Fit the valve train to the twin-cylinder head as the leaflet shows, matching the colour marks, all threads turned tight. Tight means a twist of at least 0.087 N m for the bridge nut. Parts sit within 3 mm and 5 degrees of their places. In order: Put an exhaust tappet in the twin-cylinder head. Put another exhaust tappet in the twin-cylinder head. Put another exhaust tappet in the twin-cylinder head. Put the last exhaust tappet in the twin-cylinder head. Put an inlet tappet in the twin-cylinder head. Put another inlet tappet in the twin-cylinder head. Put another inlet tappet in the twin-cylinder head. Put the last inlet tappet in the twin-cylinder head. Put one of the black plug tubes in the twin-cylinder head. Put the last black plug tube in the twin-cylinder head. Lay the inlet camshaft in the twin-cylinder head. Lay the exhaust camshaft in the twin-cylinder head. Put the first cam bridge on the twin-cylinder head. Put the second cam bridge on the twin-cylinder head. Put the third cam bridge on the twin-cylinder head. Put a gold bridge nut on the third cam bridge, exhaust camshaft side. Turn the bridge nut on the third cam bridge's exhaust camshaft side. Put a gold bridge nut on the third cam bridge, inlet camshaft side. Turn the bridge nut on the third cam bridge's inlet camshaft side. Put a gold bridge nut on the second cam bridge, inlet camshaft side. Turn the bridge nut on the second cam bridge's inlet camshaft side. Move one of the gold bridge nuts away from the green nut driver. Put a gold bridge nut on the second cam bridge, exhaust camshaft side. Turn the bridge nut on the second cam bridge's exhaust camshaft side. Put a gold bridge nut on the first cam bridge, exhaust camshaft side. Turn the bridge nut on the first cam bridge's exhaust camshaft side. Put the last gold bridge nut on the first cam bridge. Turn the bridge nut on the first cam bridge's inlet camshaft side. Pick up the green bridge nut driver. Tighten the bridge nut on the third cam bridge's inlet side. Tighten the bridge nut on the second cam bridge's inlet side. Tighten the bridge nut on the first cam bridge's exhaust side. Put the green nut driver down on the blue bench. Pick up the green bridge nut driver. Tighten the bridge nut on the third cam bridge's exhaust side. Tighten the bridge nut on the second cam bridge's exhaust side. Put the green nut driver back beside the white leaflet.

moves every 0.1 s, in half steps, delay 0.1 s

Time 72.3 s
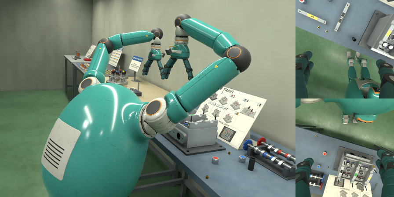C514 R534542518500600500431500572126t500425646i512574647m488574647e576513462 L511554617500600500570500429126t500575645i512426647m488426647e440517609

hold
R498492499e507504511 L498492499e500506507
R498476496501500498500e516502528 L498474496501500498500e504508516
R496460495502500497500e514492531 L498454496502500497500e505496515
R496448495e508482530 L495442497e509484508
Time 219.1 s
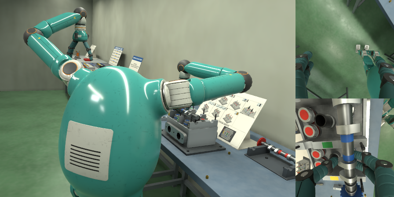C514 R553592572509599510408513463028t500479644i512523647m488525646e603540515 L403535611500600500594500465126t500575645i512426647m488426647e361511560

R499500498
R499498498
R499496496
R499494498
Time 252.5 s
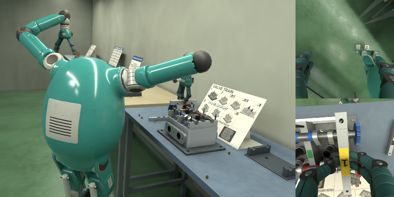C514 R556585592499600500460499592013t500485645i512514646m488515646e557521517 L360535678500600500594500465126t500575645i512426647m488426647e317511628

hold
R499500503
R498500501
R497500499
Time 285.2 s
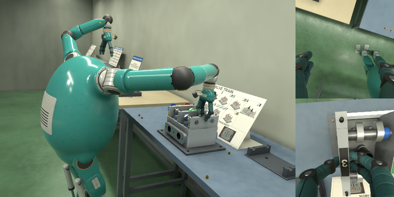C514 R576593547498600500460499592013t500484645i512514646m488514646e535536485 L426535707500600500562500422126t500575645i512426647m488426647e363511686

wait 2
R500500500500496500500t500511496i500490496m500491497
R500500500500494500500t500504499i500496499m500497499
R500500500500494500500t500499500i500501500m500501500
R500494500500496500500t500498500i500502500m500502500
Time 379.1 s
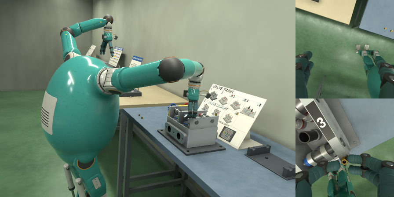C514 R557591538500600500495500400013t500484629i512514630m488514630e522527473 L426535708500600500562500422126t500575645i512426647m488426647e362506682

R535500496t500501500
R540504509t500504499
R523504522
R501498531
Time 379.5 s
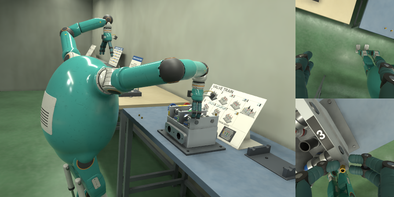C514 R563592539499600500495500400014t500483630i512515630m488515630e523527474 L426535708500600500562500422126t500575645i512426647m488426647e362506682

R483498527
R473500521
R467500509m500493498
R472500494t500499500m500492498
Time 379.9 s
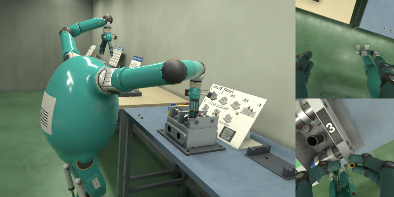C514 R559591543500600500495500400016t500484630i512515630m488519632e526529476 L426535707500600500562500422126t500575645i512426647m488426647e362506682

R476502476
R480502467
R491500467i500504502m500501500
R514498478
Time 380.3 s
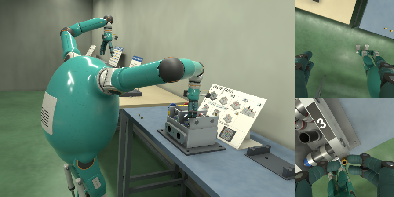C514 R557591538500600500495500400013t500484630i512513630m488513630e522527473 L426535708500600500562500422126t500575645i512426647m488426647e362506682

R533500495i500501501
R538504508t500504498
R523504522t500505498
R503500532t500502499
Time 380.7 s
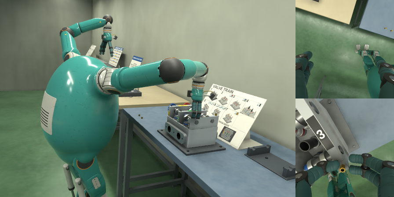C514 R563592539500600500495500400015t500483630i512515631m488514630e523527474 L426535708500600500562500422126t500575645i512426647m488426647e362506682

R483498527
R473498521
R467500509
R470500493m500492497
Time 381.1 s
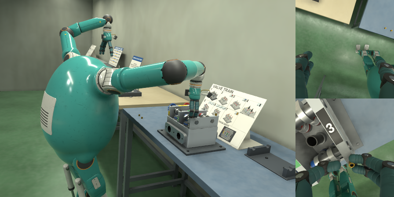C514 R559591543500600500495500400016t500485629i512515631m488519632e526529476 L426535707500600500562500422126t500575645i512426647m488426647e362506682

R476502476m500497499
R479502469i500501500m500499500
R494502469m500501500
R516500479
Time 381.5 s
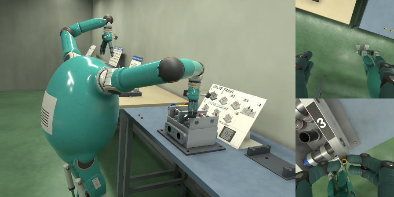C514 R557591538499600500495500400012t500484629i512513630m488514630e522527473 L426535708500600500562500422126t500575645i512426647m488426647e362506682

R533500495
R536504503
R521504503
Rt500501500
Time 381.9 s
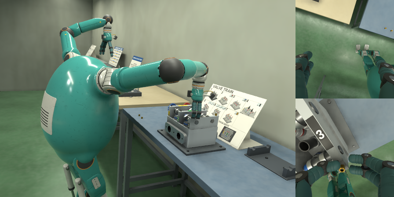C514 R563592538499600500495500400014t500484629i512515630m488515630e523527473 L426535708500600500562500422126t500575645i512426647m488426647e362506682

hold
hold
R490498508
R478494514t500497500i500503500m500503500
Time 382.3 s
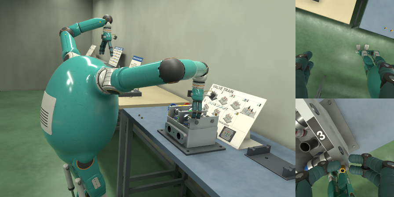C514 R562591538500600500495500400014t500484629i512515630m488515630e523528474 L426535708500600500562500422126t500575645i512426647m488426647e362506682

R482482511
R490470507500498500500t500497500
R490458517500488500500
R483454532500474500500
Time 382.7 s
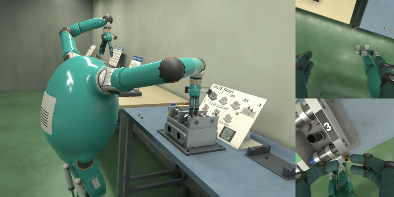C514 R559586541500600500496500400019t500481629i512518630m488518630e523527474 L426535707500600500562500422126t500575645i512426647m488426647e362506682

R474464548500456500500
R469478558499442502500e532504536
R467490562499432502500
R467496562500426500500
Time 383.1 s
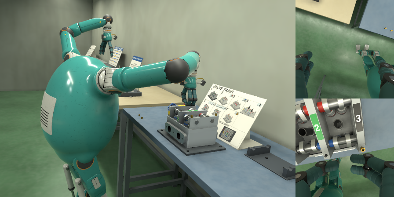C514 R553579552500600500532500405020t500481629i512518630m488518630e528528479 L426535707500600500562500422126t500575645i512426647m488426647e362506682

R466502561500424500500
R465506563500424500500
R466508566500424500500
R467510564500424500500e532512556
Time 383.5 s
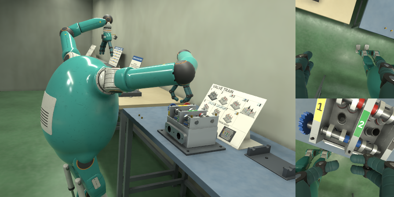C514 R545580566500600500579500439020t500481629i512518630m488518630e536531490 L426535707500600500562500422126t500575645i512426647m488426647e362506682

R466512561500424500500e528510559
R466514561500424500500
R467514562500422500500
R467516562500422500500
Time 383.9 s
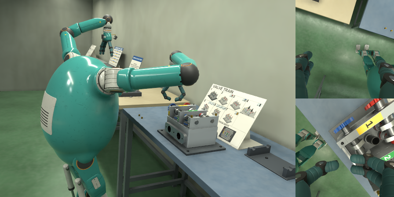C514 R537583579500600500600500494020t500481629i512518630m488518630e543534503 L426535707500600500562500422126t500575645i512426647m488426647e362507683

R468518560500424500500
R466518561499424502500
R466518559499424502500
R468520560500424500500
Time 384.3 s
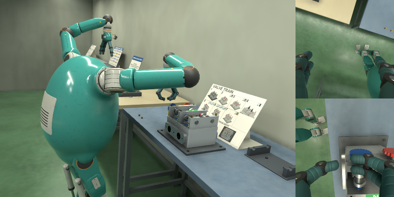C514 R530586593500600499587500550020t500481629i512518630m488518630e547539519 L426535707500600500562500422126t500575645i512426647m488426647e362507683

R468522560502422501500e503516567
R468524560502424501500e499514565
R466524559500424500500
R466524559500422500500
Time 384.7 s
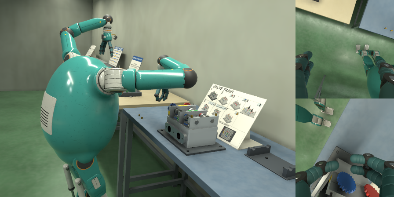C514 R523591606500600500544500590020t500481629i512518630m488518630e548543534 L426535707500600500562500422126t500575645i512426647m488426647e362507683

R469526558500422500500
R469528558500424500500
R469528558500424500500
R467530558500422500500
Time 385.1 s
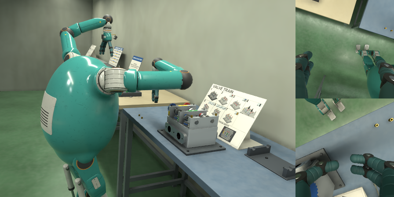C514 R515597619500600499487501599020t500481629i512518630m488518630e546547549 L426535707500600500562500422126t500575645i512426647m488426647e362507683

R468532556500422500500
R471532555500424500500
R471534555502424501500e476512553
R472536553502424501500e473512549
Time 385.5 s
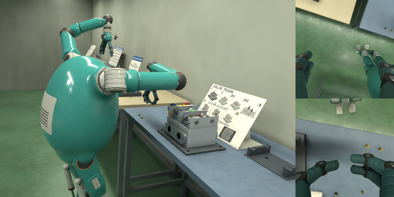C514 R508604631500600499434501575020t500481629i512518630m488518630e541552563 L426535708500600500562500422126t500575645i512426647m488426647e362507683

R472540553500422500500e471516550
R472542551500424500500e470518548
R474548548500430500500e469522543
R477550542500436500500e470522537
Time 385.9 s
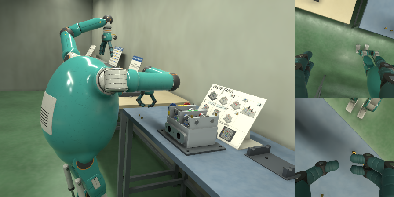C514 R502613643500600499404500527020t500481629i512518630m488518630e534555574 L426535708500600500562500422126t500575645i512426647m488426647e362507683

R485552528500450500500
R491550516502466501500
R496540509502482501500
R499528502
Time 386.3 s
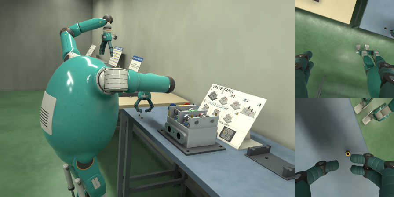C514 R499624649500600500400500494020t500481629i512518630m488518630e529560580 L426535708500600500562500422126t500575645i512426647m488426647e362507683

R500514500
hold
hold
R497504497500470500500
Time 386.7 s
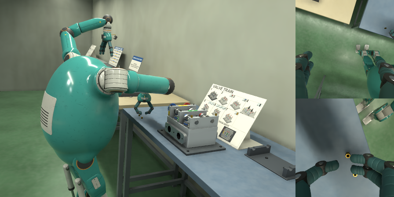C514 R499627649500600500400500493020t500481629i512518630m488518630e529563580 L426535707500600500562500422126t500575645i512426647m488426647e362507683

R494508495500440500500
R495514496500430500500
R496518498499434502500
R498520499499460502500
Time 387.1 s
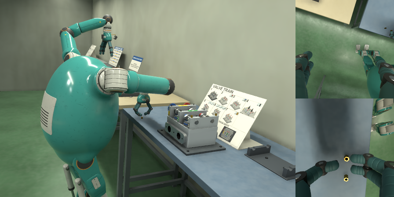C514 R498629648500600500412500453020t500481629i512518630m488518630e529563580 L426535707500600500562500422126t500575645i512426647m488426647e362507683

R500518500500486500500
R500514500
R500510500
R500504500500500500500
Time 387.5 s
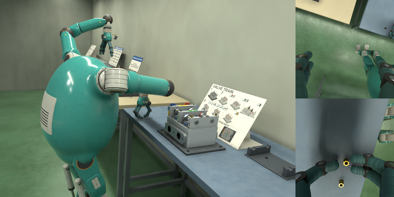C514 R497633648500600500418500442020t500481629i512518630m488518630e528565580 L426535707500600500562500422126t500575645i512426647m488426647e362507683

hold
R500500500
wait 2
R500504500
R500506500
R500508500
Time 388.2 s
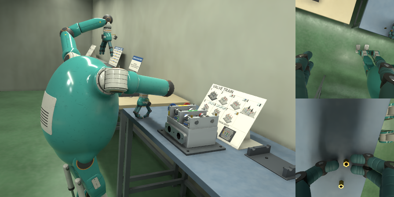C514 R498634648500600500418500442020t500481629i512518630m488518630e528566580 L426535707500600500562500422126t500575645i512426647m488426647e362507683

R500508500
R500508500
R500500500
Rm500500501
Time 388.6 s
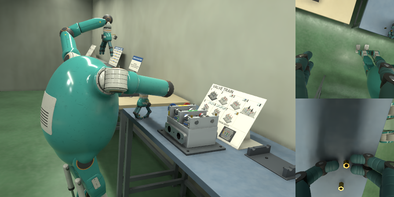C514 R497635648500600500418500442020t500481629i512518630m488518630e528566580 L426535707500600500562500422126t500575645i512426647m488426647e362507683

hold
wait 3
Rt500505500i500496500m500495500
hold
R501502498t500505500i500495500m500495500
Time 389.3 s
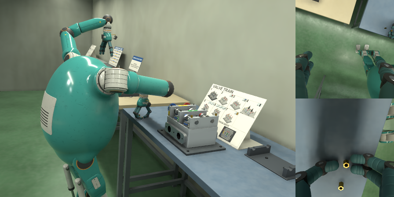C514 R497634648500600500418500442019t500482629i512517630m488517631e528566580 L426535707500600500562500422126t500575645i512426647m488426647e362507683

Rt500503500i500495500m500495500
R500502500t500503500i500495500m500495500
Rt500503500i500495500m500495500
Rt500503500i500495500m500495500
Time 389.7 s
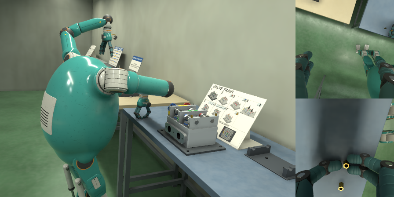C514 R498635648500600500418500442008t500487629i512511630m488511630e528566580 L426535707500600500562500422126t500575645i512426647m488426647e362507683

Rt500503500i500495500m500496500
R500502500t500504500i500496500m500496500
Rt500499500i500501500m500501500
Rt500500499i500500499m500500499
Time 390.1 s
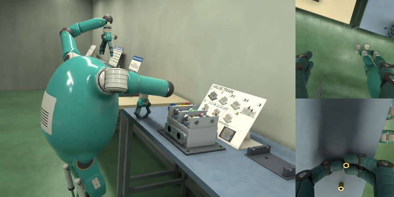C514 R498635648500600500418500442000t500490629i512507630m488506630e528566580 L426535707500600500562500422126t500575645i512426647m488426647e362507683

hold
Rt500502500i500498500m500498500
Rt500502500
hold
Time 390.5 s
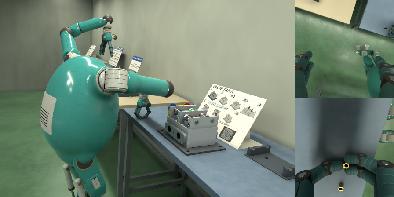C514 R498635648500600500418500442000t500490629i512507630m488507630e528566580 L426535707500600500562500422126t500575645i512426647m488426647e362507683

hold
R500490500
R501478498
R507466490500498500500
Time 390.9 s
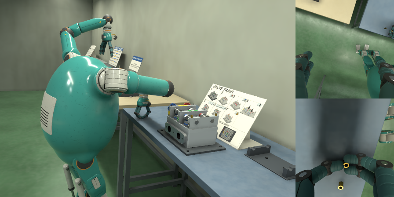C514 R498633648500600500418500442000t500490629i512506631m488506630e528566580 L426535708500600500562500422126t500575645i512426647m488426647e362507683

R514460478500494500500
R524454462500490500500
R529450451500488500500
R536446440500488500500
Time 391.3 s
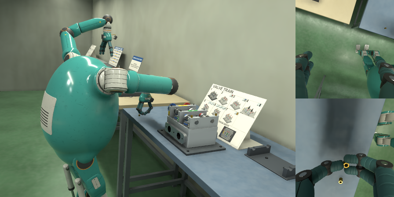C514 R502624642500600500422500438000t500490629i512506631m488506630e533561575 L426535708500600500562500422126t500575645i512426647m488426647e362507683

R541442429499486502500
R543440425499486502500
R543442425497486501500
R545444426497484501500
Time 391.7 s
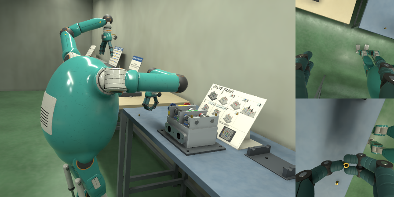C514 R511611626500600501428500430000t500490629i512506631m488506630e542554560 L426535707500600500562500422126t500575645i512426647m488426647e362507683

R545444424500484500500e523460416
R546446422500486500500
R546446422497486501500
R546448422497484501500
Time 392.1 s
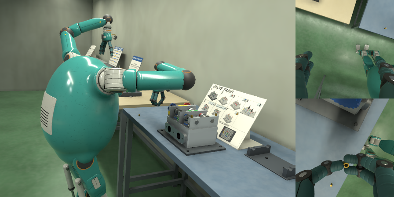C514 R521598609500600501437501422000t500490629i512506631m488506630e547546541 L426535707500600500562500422126t500575645i512426647m488426647e362506682

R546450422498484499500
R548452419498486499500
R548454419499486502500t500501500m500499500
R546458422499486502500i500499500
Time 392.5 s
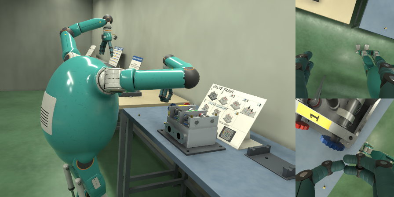C514 R532587592500600500446500416000t500491629i512505630m488505630e548540521 L426535708500600500562500422126t500575645i512426647m488426647e362507683

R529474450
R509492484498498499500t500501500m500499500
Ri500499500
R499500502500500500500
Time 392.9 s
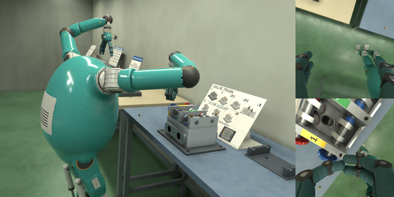C514 R537583583500600500451500413000t500492629i512505630m488504630e545537509 L426535707500600500562500422126t500575645i512426647m488426647e362506682

Rm500499500
Rt500501500
R500492500t500499500i500502500m500502500
R501482503500502500500t500495500i500507500m500507500
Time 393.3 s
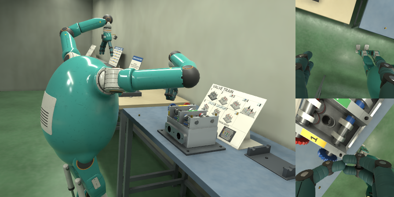C514 R537583583500600500451500413000t500492629i512504630m488504630e545537509 L426535707500600500562500422126t500575645i512426647m488426647e362506683

R501470507498512499500t500491500i500510500m500511500
R501466513497524497500i500510500m500510500
R501472527497538497500t500495501
R501484538495550496500
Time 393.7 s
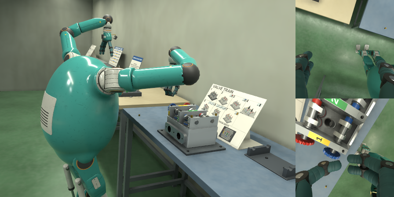C514 R537576585501600499440500420012t500485629i512514630m488513630e545535512 L426535707500600500562500422126t500575645i512426647m488426647e362506683

R502496545494560493500e502474554
R503504546496568489500e498468552
R502508543497572488500e498482552
R503514541499572488500e500494553
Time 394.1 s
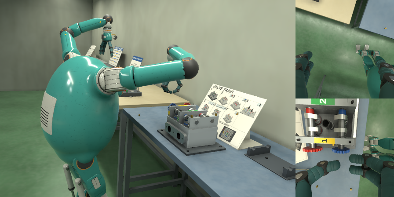C514 R538576594505600494410502456015t500483630i512516630m488515630e546530523 L426535708500600500562500422126t500575645i512426647m488426647e362506683

R505518542500572487500e498498552
R506524540500570487500e498502552
R505522537500570485500e496500547
R507528534500570485500
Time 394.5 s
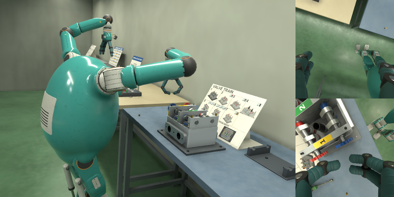C514 R539580603510599488401512509015t500483630i512516630m488515630e546529535 L426535708500600500562500422126t500575645i512426647m488426647e362506682

R507530532503570484500
R508534530504570482500
R508536526505570480500
R510538522505570480500
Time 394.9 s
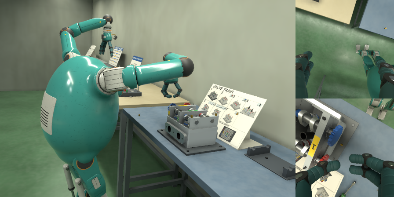C514 R541587610515597483422523558015t500483630i512516630m488515630e545531545 L426535707500600500562500422126t500575645i512426647m488426647e362506682

R510540518505568478500e495510531
R509542513505568478500e494510528
R511540509508568477500
R511542505509568475500
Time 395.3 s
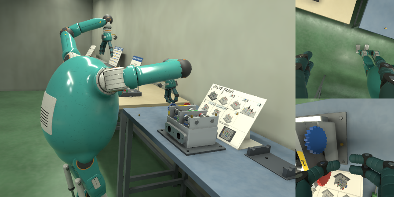C514 R543596613520595477466529590015t500483630i512516630m488515630e543534552 L426535708500600500562500422126t500575645i512426647m488426647e362507683

R511546500509568475500
R512542499510566474500
R511542494512566473500
R511542490512566473500
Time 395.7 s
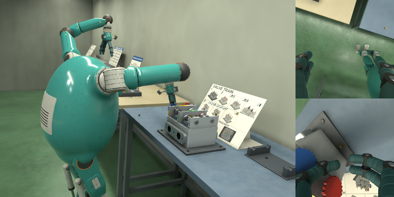C514 R546605613525593472520523595016t500483630i512516630m488515630e543539556 L426535708500600500562500422126t500575645i512426647m488426647e362506682

R512540488512566473500e499516506
R514540484513566471500
R513538482514564469500
R511538481514562469500
